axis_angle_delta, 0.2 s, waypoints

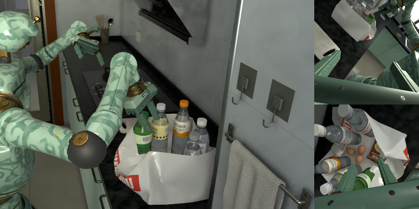R 539 -271 245, 44 -7 -90, -71 -63 -30, 47. L 433 279 301, 14 -88 -45, -84 -35 43, 110. Camera 226 -1153 729, 32 85 -41, 94 -33 5

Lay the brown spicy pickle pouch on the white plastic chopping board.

right position: 0.7 0.7 -0.3; rotation: 0.00 0.63 -0.78 9.0
left position: 0.0 0.0 0.0; rotation: -0.57 -0.81 -0.18 0.1
